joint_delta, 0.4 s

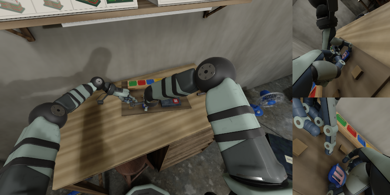R joints 117 3 36 93 37 16 9, 587 -69 14, 6 9 -99, 99 -15 4, 35, tips 13 6 94, 13 72 95, 5 37 63, -8 33 56. L joints 93 10 32 40 -39 -59 -68, 596 30 41, -2 -28 -96, 10 95 -28, 0, tips 27 -65 79, 24 -92 102, 5 -34 54, -8 -32 49. Torso joints 678. Base. Head -8 48. Camera 134 -10 589, 66 -9 -75, -14 -99 0

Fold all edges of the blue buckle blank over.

R521504508529512501514501t500500500i500500500m500500500r500500500 Lt500500500i501500500m500500501r500500500 B500500500
